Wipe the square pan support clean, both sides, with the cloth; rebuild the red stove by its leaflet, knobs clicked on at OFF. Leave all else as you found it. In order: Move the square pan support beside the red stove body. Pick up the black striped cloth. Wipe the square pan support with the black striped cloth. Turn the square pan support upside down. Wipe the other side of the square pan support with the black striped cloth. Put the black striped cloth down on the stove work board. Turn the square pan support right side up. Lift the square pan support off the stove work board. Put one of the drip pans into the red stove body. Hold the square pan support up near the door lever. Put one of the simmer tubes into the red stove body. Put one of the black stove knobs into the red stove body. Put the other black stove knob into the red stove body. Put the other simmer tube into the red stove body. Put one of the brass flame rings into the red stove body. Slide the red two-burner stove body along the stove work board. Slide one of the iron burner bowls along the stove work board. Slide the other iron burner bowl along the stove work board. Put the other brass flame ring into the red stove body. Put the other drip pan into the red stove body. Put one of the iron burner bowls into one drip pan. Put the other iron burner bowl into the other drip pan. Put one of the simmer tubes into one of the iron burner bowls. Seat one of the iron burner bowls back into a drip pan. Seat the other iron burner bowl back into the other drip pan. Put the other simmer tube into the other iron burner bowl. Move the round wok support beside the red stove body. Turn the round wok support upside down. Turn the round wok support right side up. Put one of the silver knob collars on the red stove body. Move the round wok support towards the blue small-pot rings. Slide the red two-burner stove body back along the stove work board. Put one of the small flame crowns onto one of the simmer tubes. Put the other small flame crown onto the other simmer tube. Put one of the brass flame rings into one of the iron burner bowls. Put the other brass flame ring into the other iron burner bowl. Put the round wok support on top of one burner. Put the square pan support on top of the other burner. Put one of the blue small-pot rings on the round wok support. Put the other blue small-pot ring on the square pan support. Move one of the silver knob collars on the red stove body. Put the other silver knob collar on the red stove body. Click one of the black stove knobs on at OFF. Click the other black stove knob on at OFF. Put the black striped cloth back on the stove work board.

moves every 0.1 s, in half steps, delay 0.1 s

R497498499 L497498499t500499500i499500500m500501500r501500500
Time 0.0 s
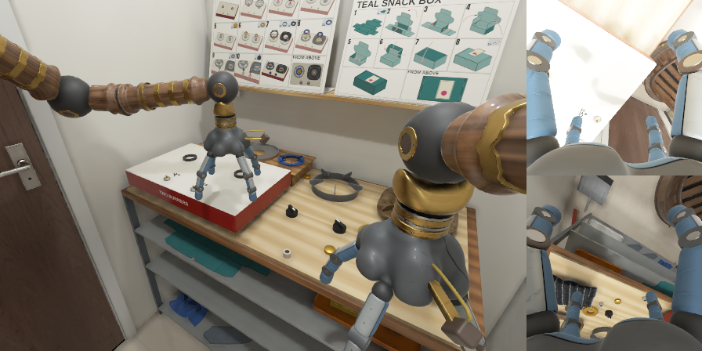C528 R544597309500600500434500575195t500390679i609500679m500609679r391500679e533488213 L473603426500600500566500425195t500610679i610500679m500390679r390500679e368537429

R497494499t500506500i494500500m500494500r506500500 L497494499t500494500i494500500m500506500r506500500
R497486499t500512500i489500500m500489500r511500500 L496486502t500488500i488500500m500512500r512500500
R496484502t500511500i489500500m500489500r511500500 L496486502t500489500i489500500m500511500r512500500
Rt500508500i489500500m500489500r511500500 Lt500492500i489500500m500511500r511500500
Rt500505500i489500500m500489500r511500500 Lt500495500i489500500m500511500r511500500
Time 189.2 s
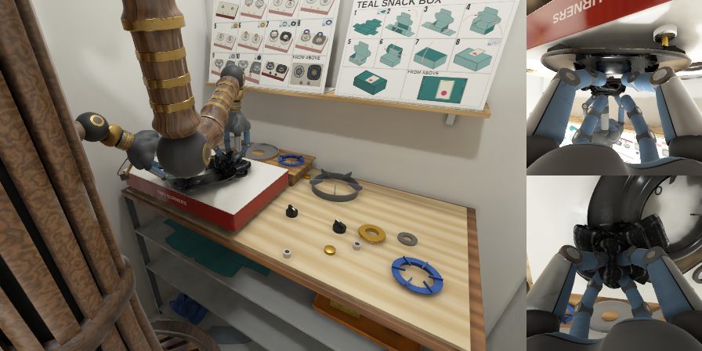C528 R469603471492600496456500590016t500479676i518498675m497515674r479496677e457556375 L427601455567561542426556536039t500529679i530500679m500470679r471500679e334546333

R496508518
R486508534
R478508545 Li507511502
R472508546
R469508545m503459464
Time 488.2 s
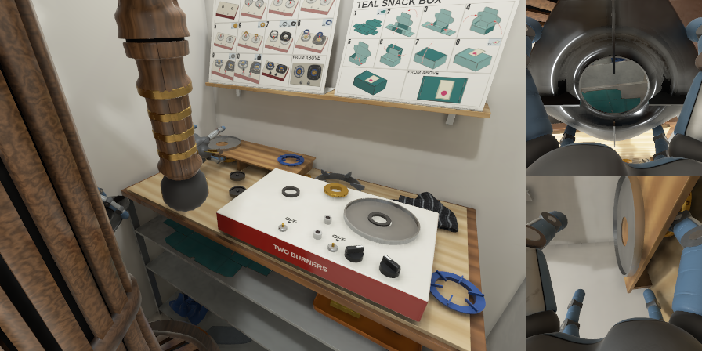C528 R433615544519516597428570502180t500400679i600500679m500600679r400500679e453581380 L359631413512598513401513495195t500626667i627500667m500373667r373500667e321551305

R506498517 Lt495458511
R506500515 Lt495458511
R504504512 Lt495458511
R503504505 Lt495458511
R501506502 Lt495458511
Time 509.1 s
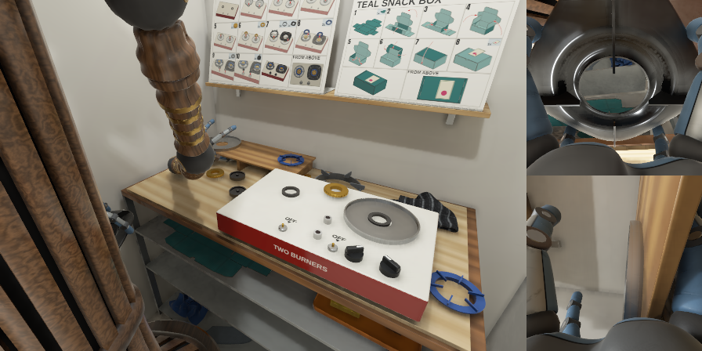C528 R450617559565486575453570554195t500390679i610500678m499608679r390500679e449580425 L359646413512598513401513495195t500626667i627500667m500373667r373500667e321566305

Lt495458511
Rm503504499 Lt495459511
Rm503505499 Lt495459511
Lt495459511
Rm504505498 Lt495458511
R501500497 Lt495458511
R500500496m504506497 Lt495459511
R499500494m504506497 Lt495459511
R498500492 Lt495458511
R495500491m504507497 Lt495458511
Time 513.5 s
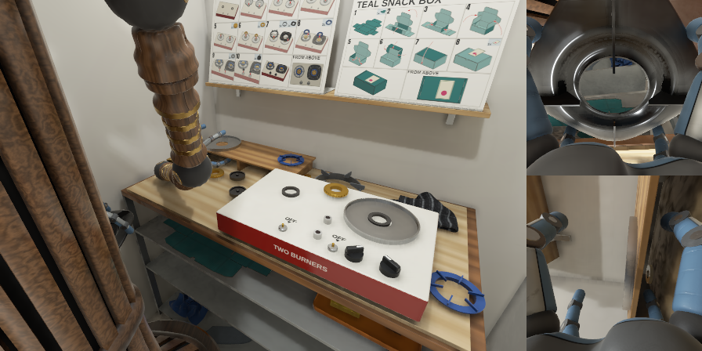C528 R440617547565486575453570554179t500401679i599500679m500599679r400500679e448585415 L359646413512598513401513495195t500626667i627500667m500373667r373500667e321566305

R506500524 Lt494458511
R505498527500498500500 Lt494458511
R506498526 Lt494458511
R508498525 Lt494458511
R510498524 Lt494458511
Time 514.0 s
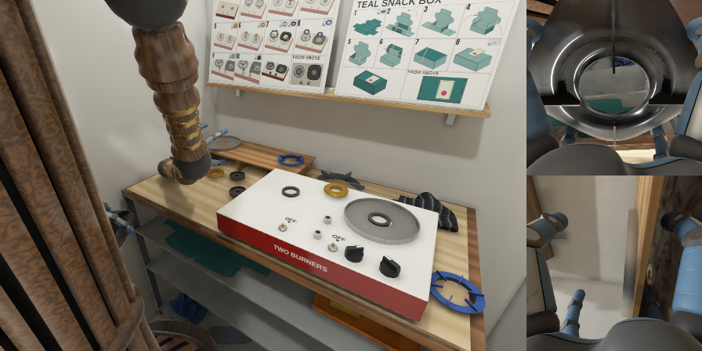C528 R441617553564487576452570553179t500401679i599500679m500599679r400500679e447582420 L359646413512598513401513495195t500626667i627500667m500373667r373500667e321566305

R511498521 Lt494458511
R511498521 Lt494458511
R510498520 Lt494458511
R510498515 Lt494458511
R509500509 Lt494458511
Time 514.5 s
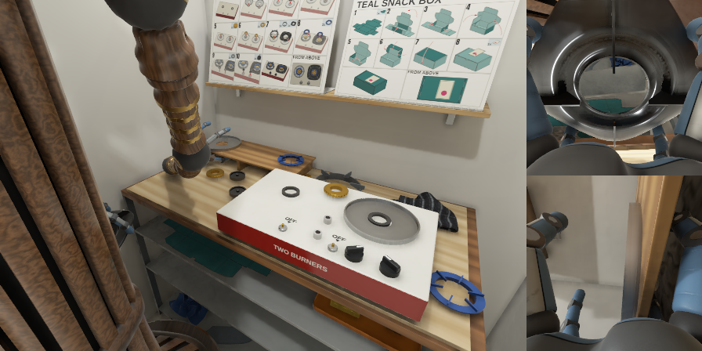C528 R444617560564487576452570553179t500401679i599500679m500599679r400500679e446578427 L359646413512598513401513495195t500626667i627500667m500373667r373500667e321565305

R505498506 Lt494458511
R504498503 Lt494458511
R503498501 Lt494458511
Lt494458511
Lt494458511
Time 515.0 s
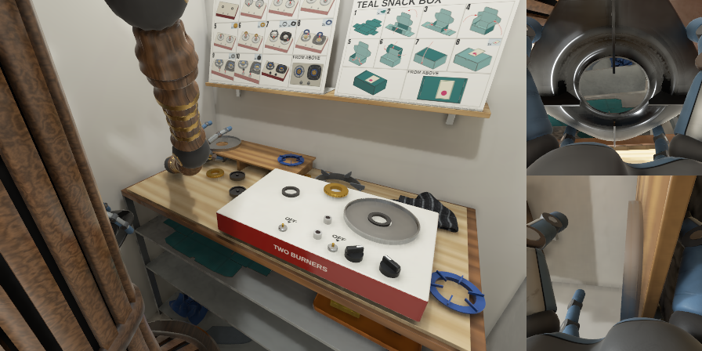C528 R445617562564487576452570553179t500401679i599500679m500599679r400500679e445577429 L359646413512598513401513495195t500626667i627500667m500373667r373500667e321565305

Lt494458511
R501498497500498500500 Lt494458511
R502498499 Lt494458511
R504498500 Lt494458511m501566512
R504498503 Lt494458511
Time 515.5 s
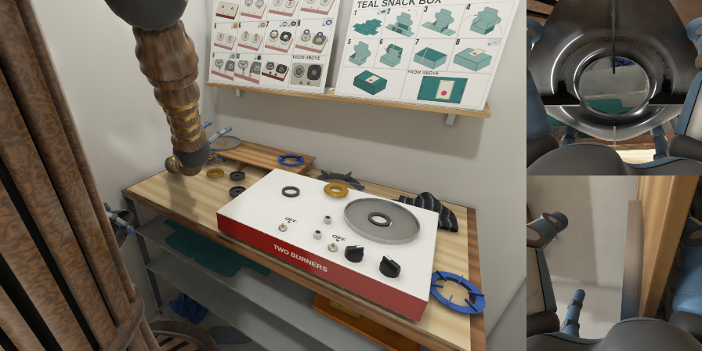C528 R445617562563487576451570552179t500401679i599500679m500599679r400500679e446577428 L359646413512598513401513495195t500626667i627500667m500373667r373500667e321565305

R504498503 Lt494458511
R504498503 Lt494458511
R505498502 Lt494458511
Lt494458511
R501498497500500500500 Lt494458511
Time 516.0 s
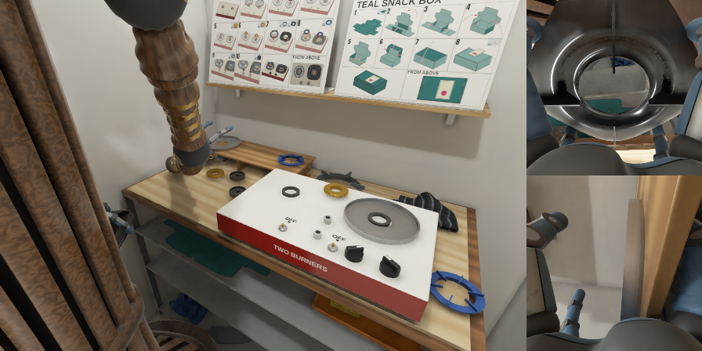C528 R446617563563488577451570552179t500401679i599500679m500599679r400500679e446577429 L358646413512598513401513495195t500626667i627500667m500373667r373500667e321565305

Lt494458511
Lt494458511
Lt494458511
Lt494458511
Lt494458511
R504496498 Lt494458511
R504496498500502500500 Lt494458511
R504496495 Lt494458511
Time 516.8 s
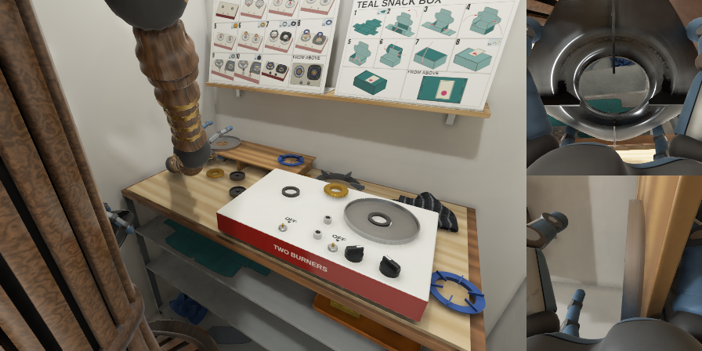C528 R446617563563488577451570552179t500401679i599500679m500599679r400500679e446577428 L358646413512598513401513495195t500626667i627500667m500373667r373500667e321565305

R504494494502502499500 Lt494458511
R504492491502504499500 Lt494458511
R502490490502504499500 Lt494459511
R503492489502504499500 Lt494459511
R503494489 Lt494458511
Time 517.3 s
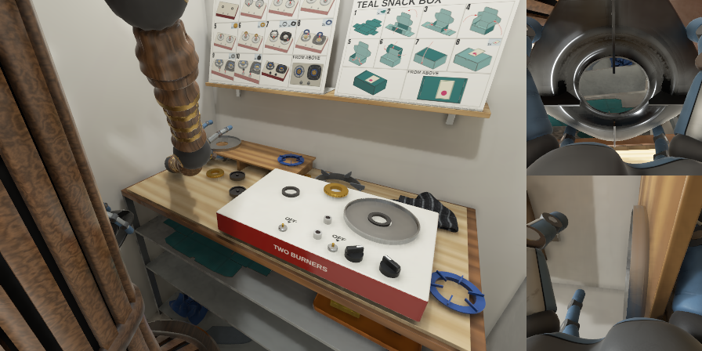C528 R446616561565486575453570554179t500401679i599500679m500599679r400500679e446577428 L359646413512598513401513495195t500626667i627500667m500373667r373500667e321565305

R501494493t500499500i501500500m500501500 Lt494458511
Rt500494500i507500500m500507500r494500500 Lt494458511
Rt500490500i510500500m500512500r490500500 Lt494459511
R501498497m500512500 Lt494459511r563498512
Rm500508499 Lt494458511
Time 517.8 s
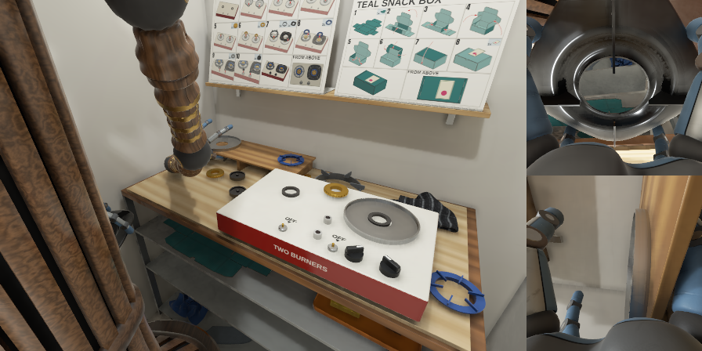C528 R446615560565486574454570554195t500392679i608500679m500610679r392500679e446578427 L359646413512598513401513495195t500626667i627500667m500373667r373500667e321565305

Lt494458511
Rm499500500 Lt494459511
R502498499m500499500 Lt494459511r563499512
R503498501m500498500 Lt494459511
R504498503m500498500 Lt494458511
R506498504m500498500 Lt494458511
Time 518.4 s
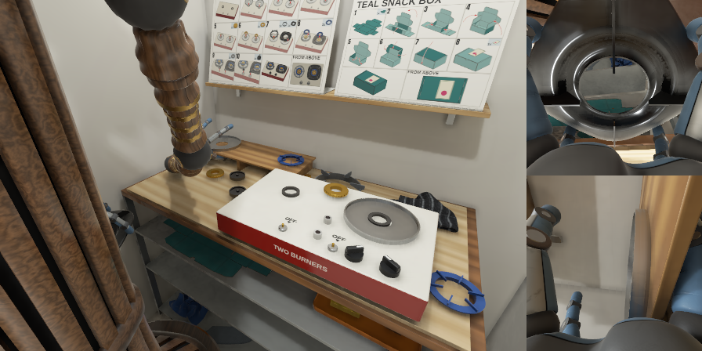C528 R447615561565486574454570554195t500390679i610500679m500612678r390500679e446578427 L359646413512598513401513495195t500626667i627500667m500373667r373500667e321565305

R506498504 Lt494458511
R506498504501502502500m500499500 Lt494459511
R506500504m500499500 Lt494459511
Lt494458511
R506502504 Lt494458511
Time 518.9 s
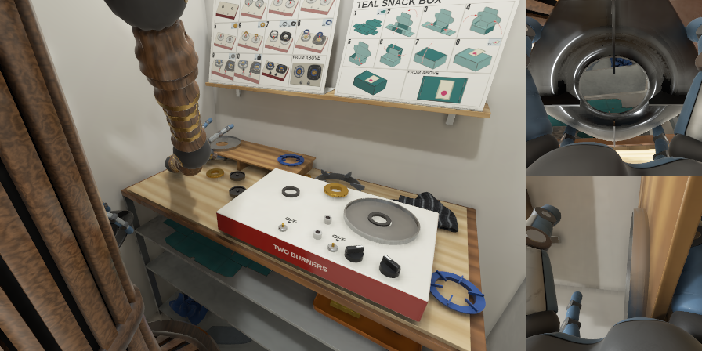C528 R447616561565486574453570554195t500390679i610500679m500610679r390500679e446577428 L358646413512598513401513495195t500626667i627500667m500373667r373500667e321566305

Lt494458511
R507502501 Lt494459511
Rm501501500 Lt494459511
Lt494458511
Rm502502500 Lt494458511
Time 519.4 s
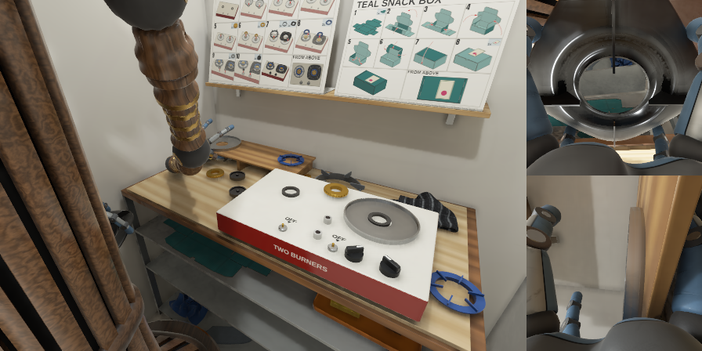C528 R447617562565487575453570554195t500390679i610500679m499608680r390500679e446577429 L358646413512598513401513495195t500626667i627500667m500373667r373500667e321566305

Rm502503499 Lt494459511
Lt494459511
Rm503503499 Lt494458511
Rm503504499 Lt494458511
Lt494459511
R508498498m503504498 Lt494459511
R507498496499502498500 Lt494458511
R508498494m503504498 Lt494458511
R507498492m504505498 Lt494459511
R509500491498502496500 Lt494459511
R508500489 Lt494458511
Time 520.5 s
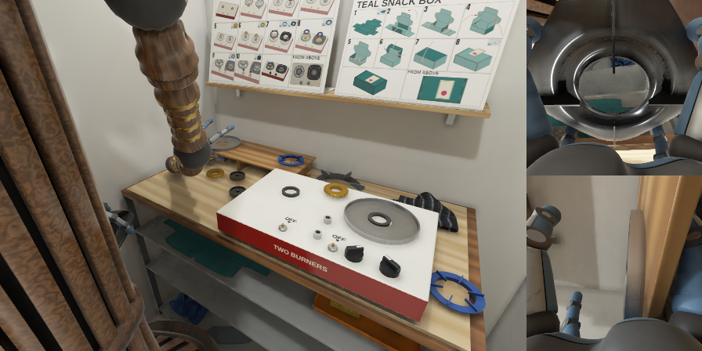C528 R447616561565486574453570554195t500390679i610500679m499609679r390500679e446578428 L358646413512598513401513495195t500626667i627500667m500373667r373500667e321566305

R508500489 Lt494458511
R507500487 Lt494459511
R507502487 Lt494459511
R507502487m504503499 Lt494458511
R507500487497502499500 Lt494458511
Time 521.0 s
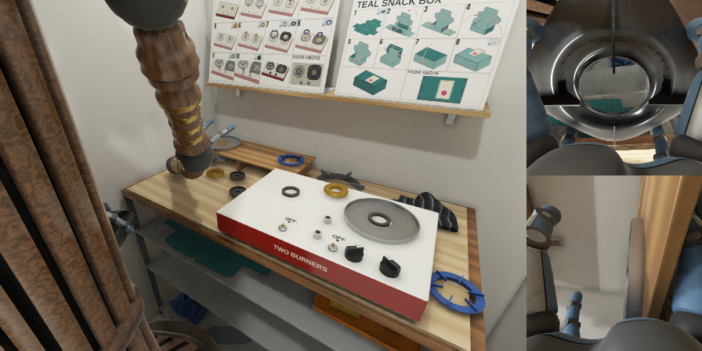C528 R449616559566486574454570554195t500390679i610500679m499610679r390500679e448580425 L359646413512598513401513495195t500626667i627500667m500373667r373500667e321566305

R507500487 Lt494459511
R507502487m504502499 Lt494459511
R507502487 Lt494458511
R508502489496500497500 Lt494458511
R506500490 Lt495459511
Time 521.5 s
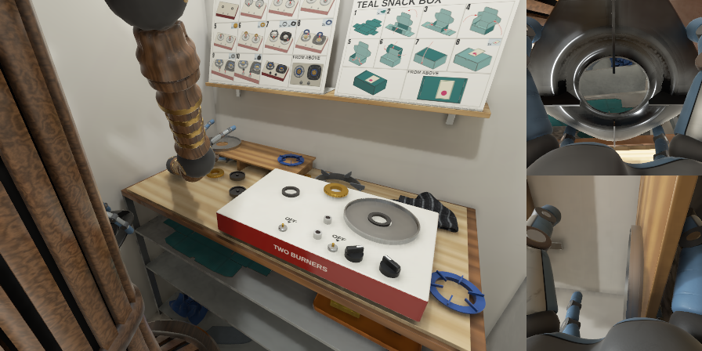C528 R450616556566487574454570554195t500390679i610500679m500610679r390500679e450582422 L359646413512598513401513495195t500626667i627500667m500373667r373500667e321566305

R504502491 Lt495459511
R503502492 Lt495458511
Lt495458511
Lt495459511
Lt495459511
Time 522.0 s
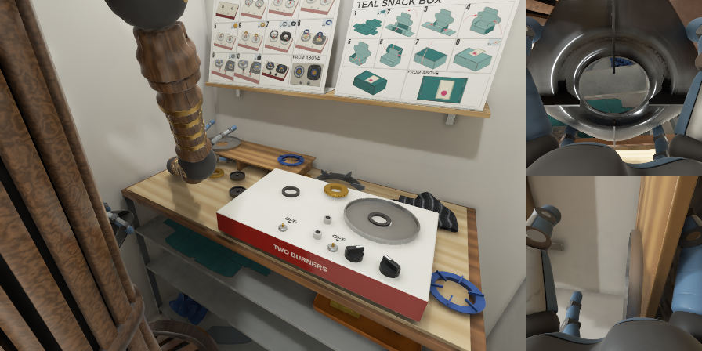C528 R451616555566487574454571554195t500390679i610500679m500610679r390500679e451583420 L359646413512598513401513495195t500626667i627500667m500373667r373500667e321566305

Lt495458511
Lt495458511m500566512
Lt495459511
R503500496m502503498 Lt495459511
R503498496499502498500 Lt495458511
Lt495458511
R502496499500502500500 Lt495458511
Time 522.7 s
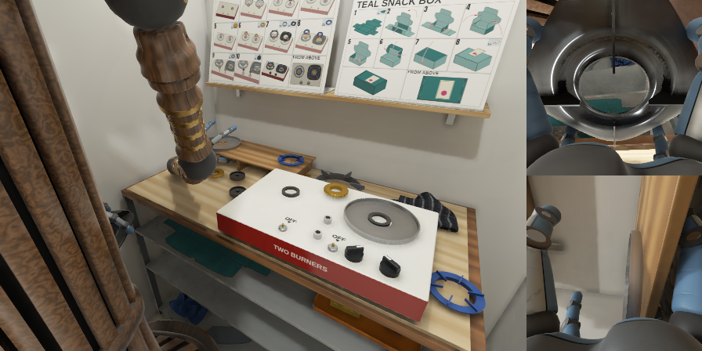C528 R451616555566487574455571554195t500390679i610500679m501610678r390500679e451583420 L359646413512598513401513495195t500626667i627500667m500373667r373500667e321566305

R503496501 Lt495459511
R504496503m501502500 Lt495459511
R506498504m500501500 Lt495458511r563500512
R507500505 Lt495458511
R505498506m499500500 Lt495458511
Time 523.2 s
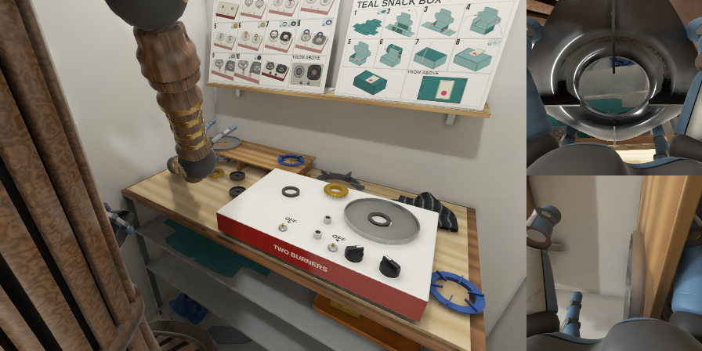C528 R452615556567487573455571554195t500390679i610500679m502611678r390500679e451582421 L359646413512598513401513495195t500626667i627500667m500373667r373500667e321566305

R505498506 Lt495458511
R505500504m499500501 Lt495458511
Lt494458511
R503502501 Lt494458511
R503504501499500498500 Lt494458511
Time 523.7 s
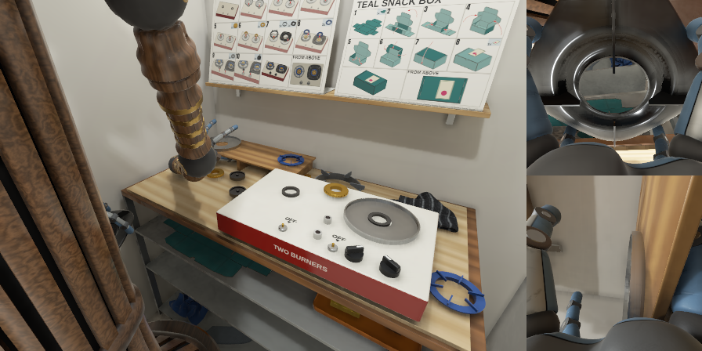C528 R453616557567487573455571554195t500390679i610500679m500610679r390500679e451581422 L359646413512598513401513495195t500626667i627500667m500373667r373500667e321566305

Lt494458511
R503502501m502502499 Lt494459511
Lt494459511
Rm503503498 Lt494458511
Rm504504498 Lt494458511r562499512
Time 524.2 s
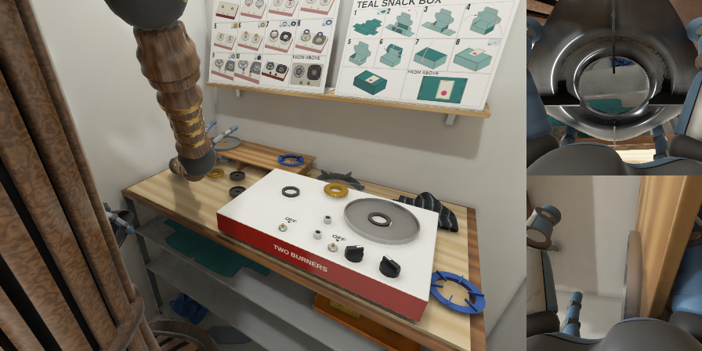C528 R453617558566487574455571553195t500390679i610500679m498607680r390500679e450581423 L358646413512598513401513495195t500626667i627500667m500373667r373500667e321566305

Lt494458511
R502500499499502498500m504505498 Lt494459511
Lt494459511
Rm504506498 Lt494458511
R503500496m505506497 Lt494458511
Rm505507497 Lt494458511
R502500495 Lt494459511
R501500493m505507497 Lt494459511
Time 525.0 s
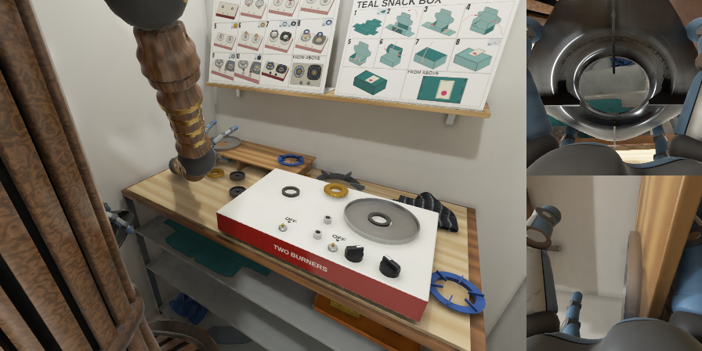C528 R453617557566486573455571554195t500390679i610500679m499608679r390500679e450581423 L359646413512598513401513495195t500626667i627500667m500373667r373500667e321566305

R501500493m505507497 Lt494458511
R501498493m501503499 Lt494458511
R500498491m500501500 Lt494458511
R499500489 Lt494459511
R499500489498500501500m499499500 Lt494459511
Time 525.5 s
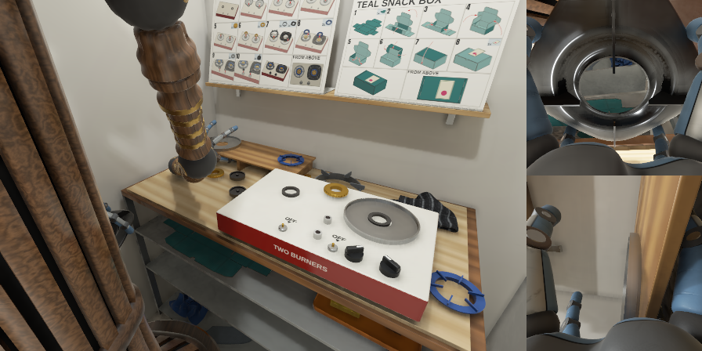C528 R453617556567487573456572554195t500390679i610500679m502612678r390500679e451582421 L359646413512598513401513495195t500626667i627500667m500373667r373500667e321566305

R502498490m499499500 Lt494458511
R502498490 Lt494458511
R500498491m499499501 Lt494458511
R501498493 Lt494459511
R501498493 Lt494459511
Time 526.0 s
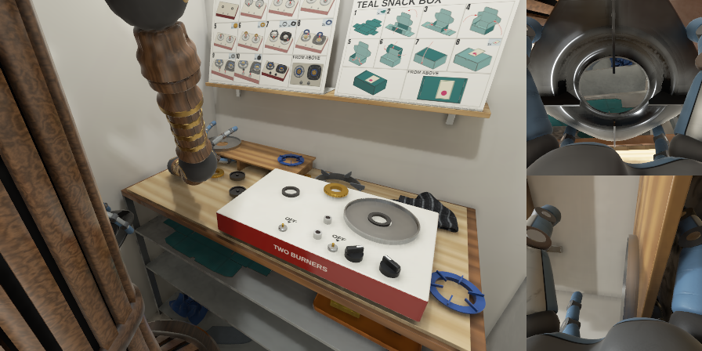C528 R453617554567488573455572553195t500390679i610500679m500611678r390500679e451583419 L359646413512598513401513495195t500626667i627500667m500373667r373500667e321566305

Lt494458511
R500498496 Lt494458511
Lt494458511
Lt494459511
Lt494459511
Lt494458511
R501498497 Lt494458511
R498498496 Lt494458511
R495498494 Lt494459511
R488498490 Lt494459511
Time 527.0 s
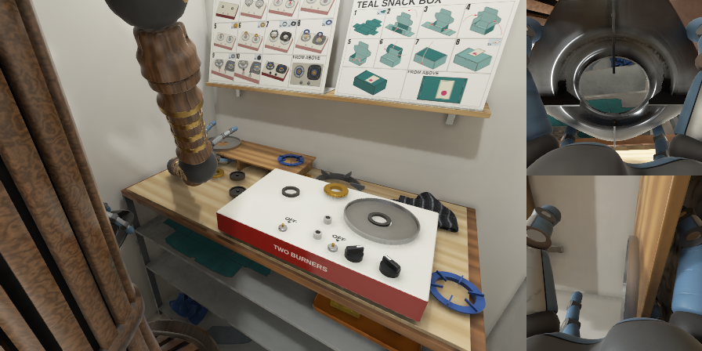C528 R452617553567487573455572553195t500390679i610500679m500610679r390500679e452584418 L359646413512598513401513495195t500626667i627500667m500373667r373500667e321566305

R485498488501498502500 Lt494458511
R478498484 Lt494458511
R475496481 Lt494458511
R472496481503498501500 Lt494459511
R472498481 Lt494459511
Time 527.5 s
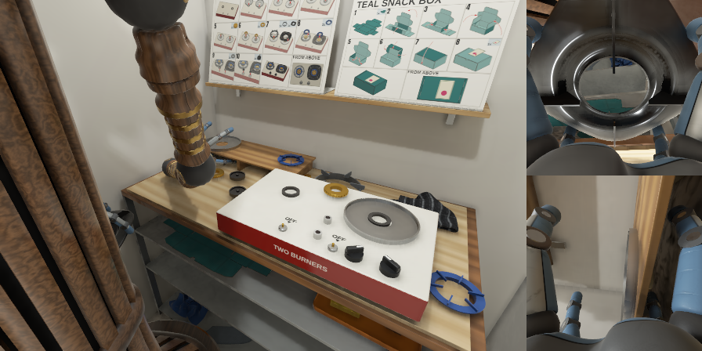C528 R447617550566488574454571553195t500390679i610500679m500610679r390500679e451585415 L359646413512598513401513495195t500626667i627500667m500373667r373500667e321566305

R475498481 Lt494458511
R478498484 Lt494458511
R485498488502498499500 Lt494458511
R492498493 Lt494459511
R498498496 Lt494459511
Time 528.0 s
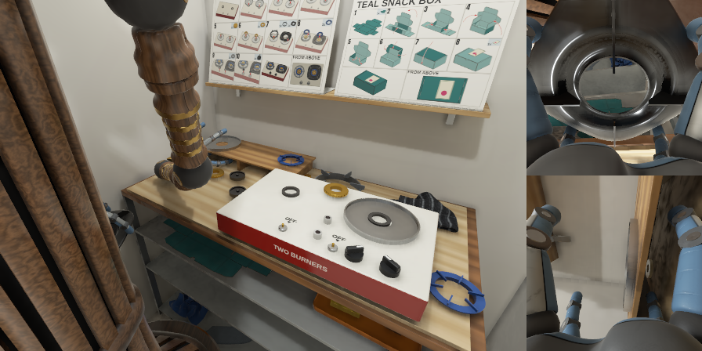C528 R440616546565487575453571553195t500390679i610500679m500610679r390500679e449586413 L358646413512598513401513495195t500626667i627500667m500373667r373500667e321566305

Lt494458511
R501498497 Lt494458511m501566512
Lt494458511
Lt494459511
R499496494 Lt494459511
R495494491499500503500 Lt494458511
R489488483497498504500 Lt494458511
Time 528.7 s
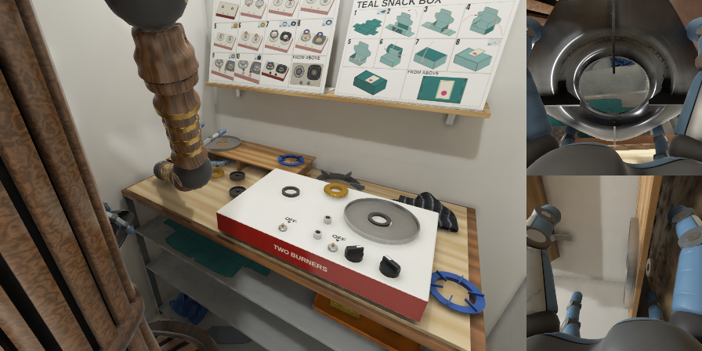C528 R440616545565487575453571553195t500390679i610500679m500610679r390500679e449586413 L359646413512598513401513495195t500626667i627500667m500373667r373500667e321566305

R484482472497498504500 Lt494458511
R478482462497496504500 Lt494459511
R473482456496496505500 Lt494459511
R470484455496496505500 Lt494458511
R475486459496496505500 Lt494458511
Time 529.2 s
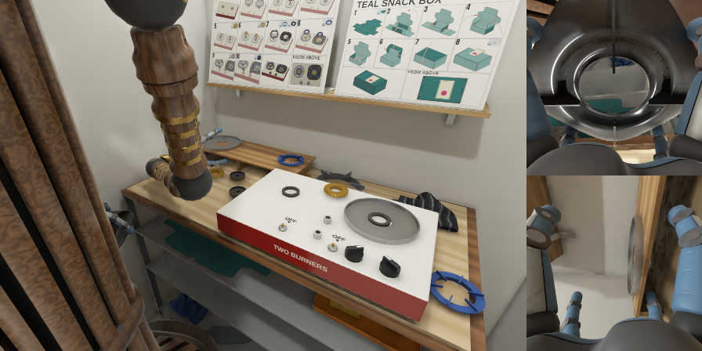C528 R435613538563492577449571549195t500390679i610500679m500610679r390500679e450590403 L359646413512598513401513495195t500626667i627500667m500373667r373500667e321566305

R482492469496498505500 Lt494458511
R487494480 Lt494459511
R495496489500498500500 Lt494459511
Lt494458511
R501498497 Lt494458511
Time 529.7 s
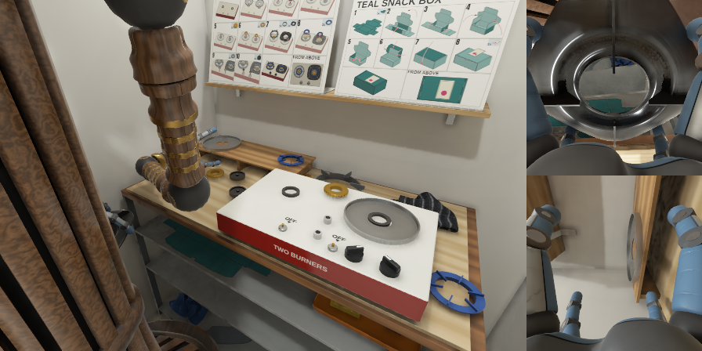C528 R430611531562497579446571545195t500390679i610500679m500610679r390500679e450593395 L359646413512598513401513495195t500626667i627500667m500373667r373500667e321566305

Lt494458511
Lt494459511
R501492497 L501492497t494459511
R501480497e499482503 L501480497t494458511e500482500
R501466497e500462504 L502464499t494458511e500464500
R501454497e499454503 L502452499t494458511e501456502
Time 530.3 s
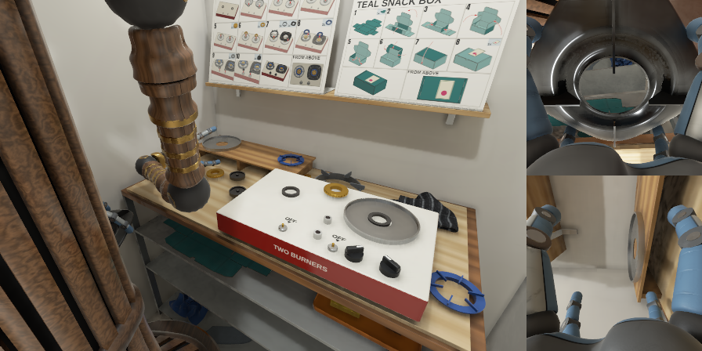C528 R429609531561497579446571545195t500390679i610500679m500610679r390500679e450591395 L359644413512598513401513495195t500626667i627500667m500373667r373500667e321564305

R501446497e500458500 L501444497t494459511e500458500
R501446497e500460500 L499446498t494459511e499458498
R502454499e498458501 L499452498t494458511e500460500
R501460497e499458503 L502458499t494458511e501460502
R501458497e499458503 L502456499t494459511e500460500
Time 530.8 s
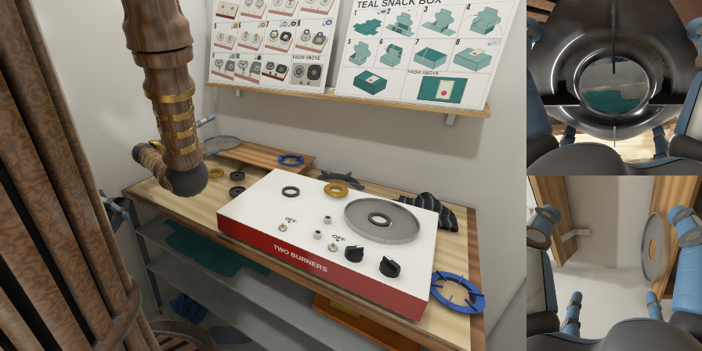C528 R430596531561497579446571545195t500390679i610500679m500610679r390500679e450580395 L358631413512598513401513495195t500626667i627500667m500373667r373500667e321552305

R502458499e499458503 L501458497t494459511e500460500
R501458497e498458501 L501458497t494458511r563498512e500460500
R501458497e498458501 L501456497t494458511e500458500
R501460497e499458503 L501458497t494459511e500458500
R501470497e498458505 L501468497t494459511e501460502
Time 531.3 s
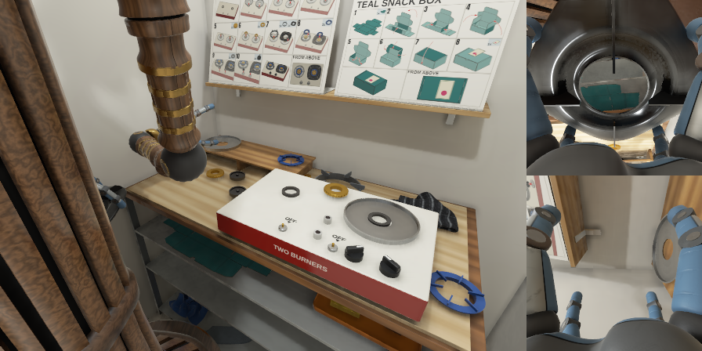C528 R429585531561497579446571545195t500390679i610500679m500610679r390500679e450568395 L359620413512598513401513495195t500626667i627500667m500373667r373500667e321541305

R501484497e498472505 L502484499t494459511e501476502
Lt494459511
Lt494459511r563499512
Lt494459511
Lt494458511
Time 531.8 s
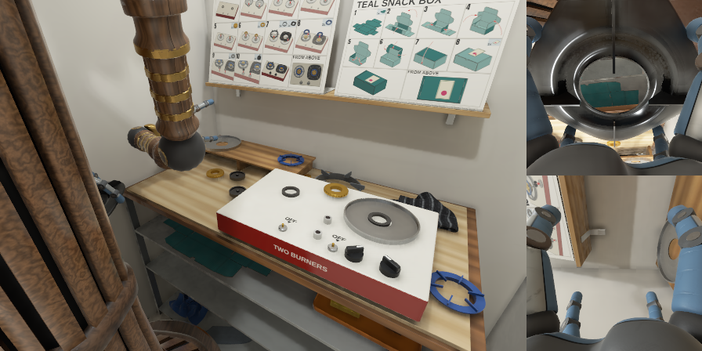C528 R429581531561497579446571545195t500390679i610500679m500610679r390500679e450562395 L359616414512598513401513495195t500626667i627500667m500373667r373500667e321536305

Rt500501500i499500500m500499500r501500500 Lt494458511
R503498496500502504500t500507500i493500500m500493500r507500500 L501496497t494459511
R504502494498506510500t500512500i488500500m500488500r512500500 Lt494459511
R504508487496512518500t500511500i489500500m500489500r511500500 Lt494459511
R504512482492518529500t500508499i489500499m500490499r511500499 Lt494458511
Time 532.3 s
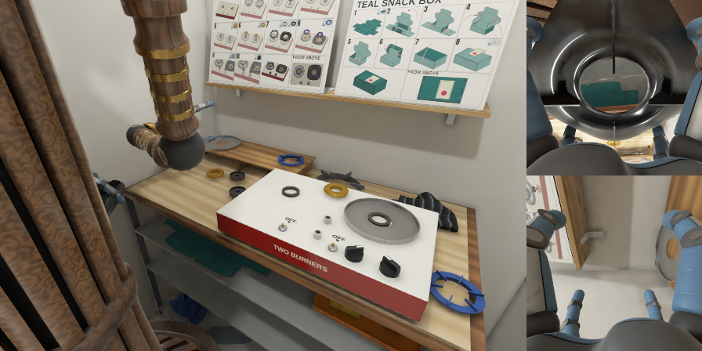C528 R430582530564501577444568546180t500400679i600500679m500600679r400500679e450562396 L359616413512598513401513495195t500626667i627500667m500373667r373500667e321536305

R505514479490524537500t500505500i489500500m500490500r511500500 Lt494458511
R508516476489528544500t500505500i489500500m500489500r511500500 Lt494459511
R509520473487530549500t500506500i488500500m500488500r512500500 Lt494459511
R511520474487530549500t500508500i489500500m500489500r512500500 Lt494459511
R511520474487530549500t500508500i489500500m500489500r512500500 Lt494458511
